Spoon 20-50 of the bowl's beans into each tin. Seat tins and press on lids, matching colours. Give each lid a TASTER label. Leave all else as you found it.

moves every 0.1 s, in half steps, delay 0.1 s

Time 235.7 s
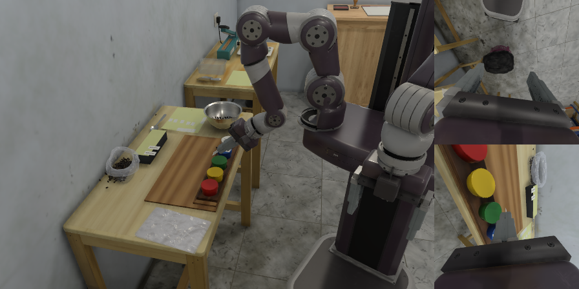C534 R498668496425564516437423514000e523565492 L571622370500600500577500437094e621533405

R504500499
hold
hold
hold
R492506500
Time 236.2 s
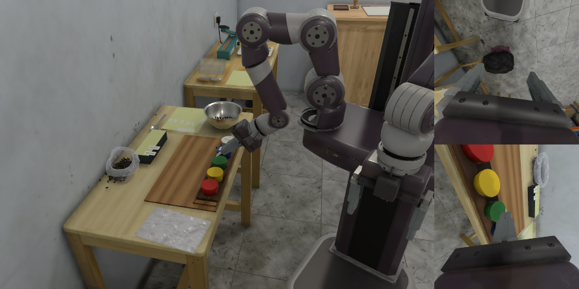C534 R498669496425564516437423514000e523565492 L571622370500600500577500437094e621533405

R482514501
R484518501
R492516500501498498500
R498510501497498484500
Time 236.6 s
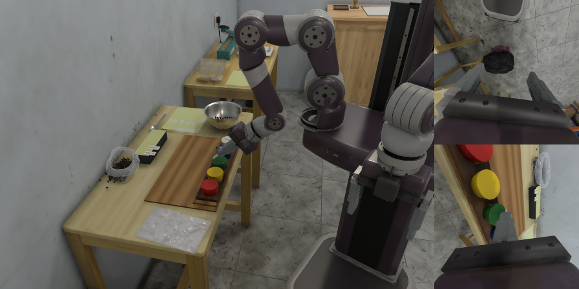C534 R495672496425564516437424514000e521568492 L570622370500600500577500437094e622533405

R498502501493500471510
R500498500491500465509
R502498499493500464504
R502500501493500464500
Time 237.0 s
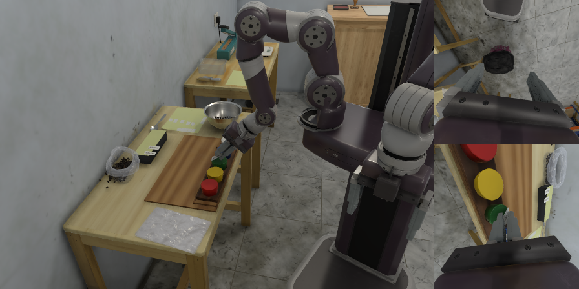C534 R495673496443581512420442516013e524557491 L571622370500600500577500437094e621533405

R502500499491500463504
R502500499491500463500
R502502499493500464506
R504504499493500462500
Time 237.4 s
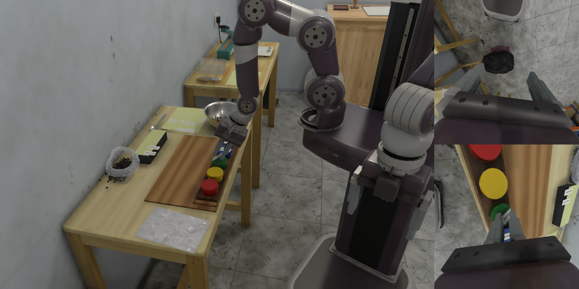C534 R494674496464593507409463519023e524551491 L571622370500600500577500437094e621533405

R506504498493500462500
R508504500493500464500e469500507 Le500498500
R508504500493500469500e465506509
R508504500493500471500e473512506
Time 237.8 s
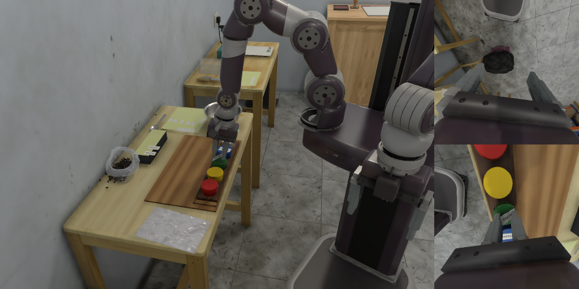C534 R495675496490599502403490520023e519550492 L570622370500600500577500437094e621533404

R508504498494500475500e480516504
R508504498497500484500e488512502
R508504498e494508500
R508506500e496506501
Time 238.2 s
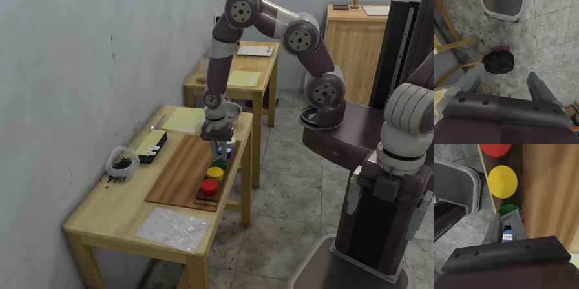C534 R496676496506600499402506520023e516553492 L570623370500600500577500437094e621533404

R508508500e494506502
R506508500e494506502
R506506498e496506501
R510506497e498506501
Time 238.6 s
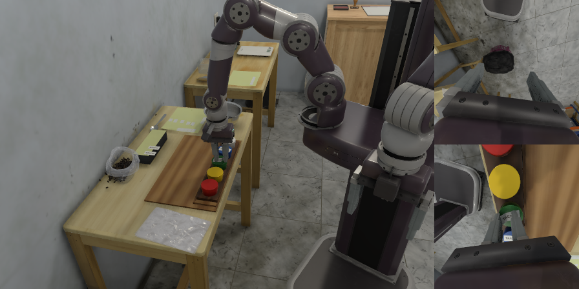C534 R497677496505600499402505520023e516553493 L571622370500600500577500437094e621533404

R514506498500500500509e498504501
R516506497
R516504497499500498516
hold
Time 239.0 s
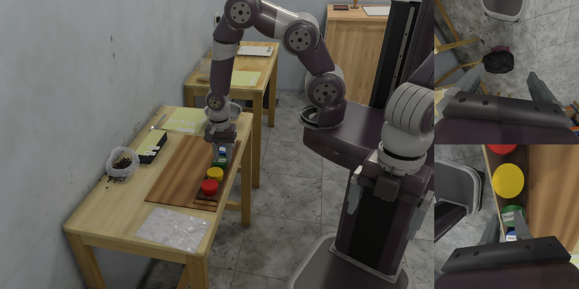C534 R499678495504600499402505520041e516553493 L571623370500600500577500437094e621533404

R504502499
R504494499501500504500
R500486500500500508480
R485488505500500508500
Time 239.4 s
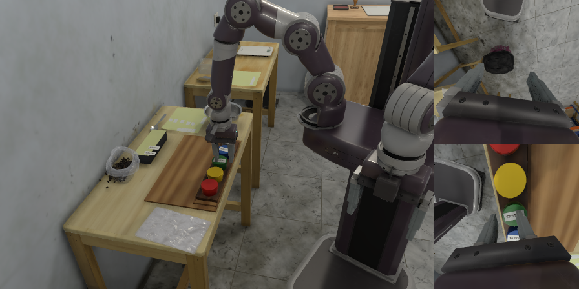C534 R499677495502600500402502520041e518552492 L570623370500600500577500437094e621533404

R473498506
R478510505
R492516502
R500510500
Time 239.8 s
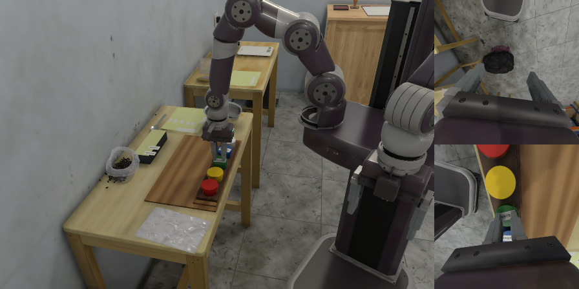C534 R495678496500600500402500520021e516554493 L570622370500600500577500437094e621533404

hold
hold
hold
R502492499
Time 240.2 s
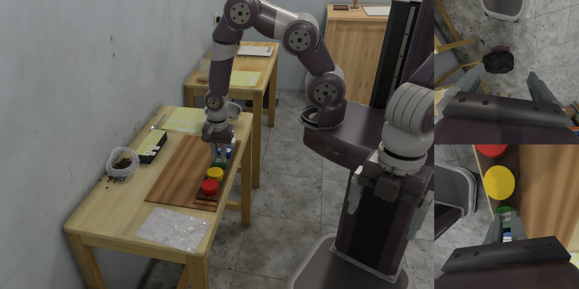C534 R495678496500600500402500521020e516554493 L571622370500600500577500437094e621533404

R499480502501500502500
R478472511505502515500
R455470522507504529500
R437482532510506541500
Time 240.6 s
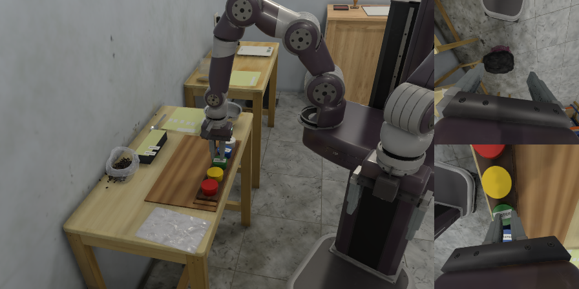C534 R490673499489599502403489522021e519550493 L570622370500600500577500437094e621533404

R424496540511506549500
R419502542514506552500
R420500539514506552500
R421498541515504554500
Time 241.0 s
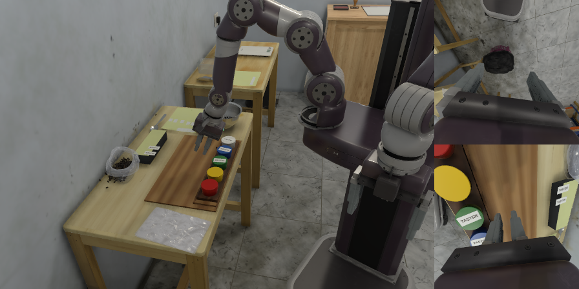C534 R472673507455588512415453523021e517555496 L570622370500600500577500437094e621533404

R421496541516504554500
R424498538516504552500
R427500535516500552500
R433510527514496552500
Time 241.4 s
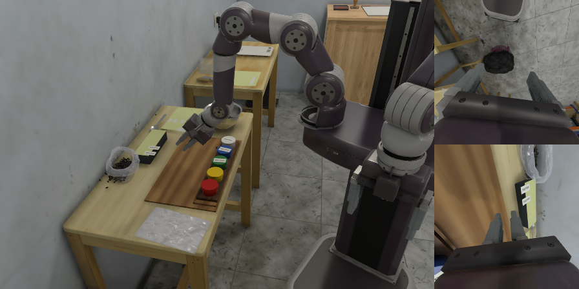C534 R455673516425563522439422518021e511569500 L570622370500600500577500437094e621533404

R446518516513492548500
R471512509509494531500
R494502502504496513500
R502498499
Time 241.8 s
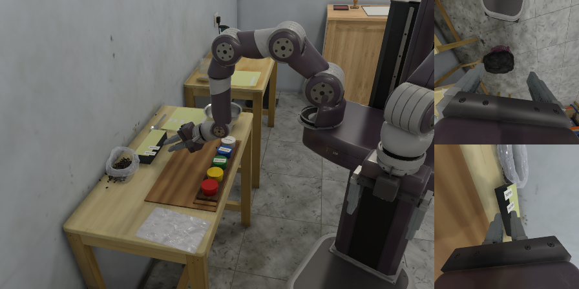C534 R447676518412543522458410510021e507582503 L570622370500600500577500437094e621533404

hold
hold
hold
R489506504
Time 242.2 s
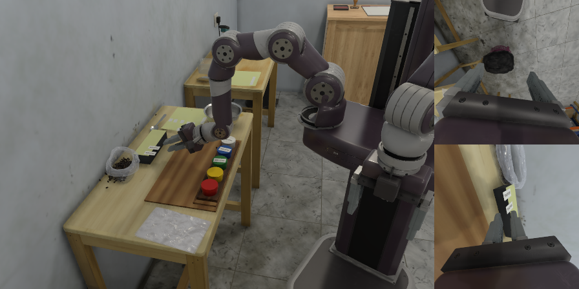C534 R447676518412542521459409510021e507583503 L570622370500600500577500437094e621533404

R475512506
R467512508
R467508508
R471502507
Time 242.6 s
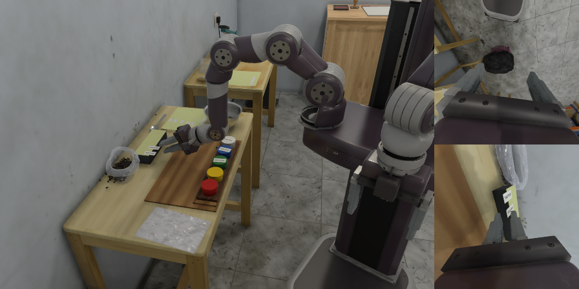C534 R441679519412542521459409510021e505587503 L570622370500600500577500437094e621533404

R475498508
R487498504
hold
hold
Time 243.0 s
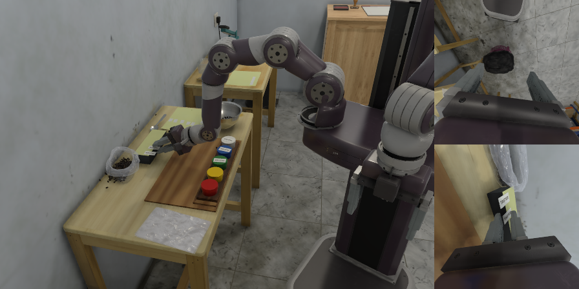C534 R437680520412543521459409510021e504588503 L570622370500600500577500437094e621533404

R502496501500498500480
hold
hold
hold
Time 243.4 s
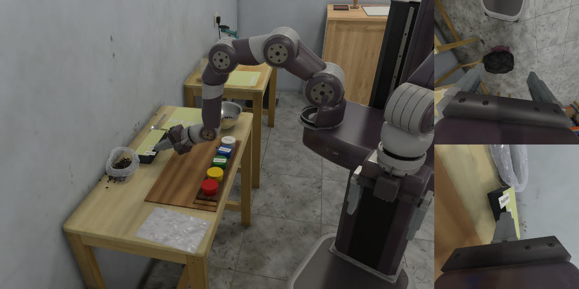C534 R437679521412543520458410510000e504587504 L570622370500600500577500437094e621533404

hold
hold
R502492499
R502484499
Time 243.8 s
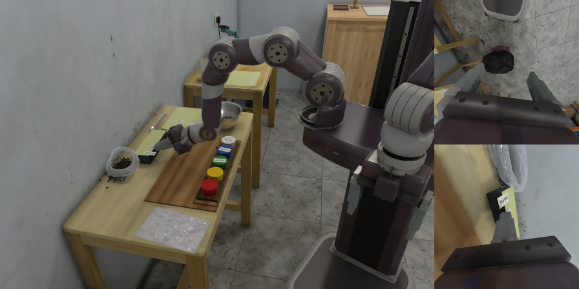C534 R436679521412543521459410510000e504587504 L570622370500600500577500437094e621533404

R504478499
R509474495
R523466487499498498500
R542460474499496496500
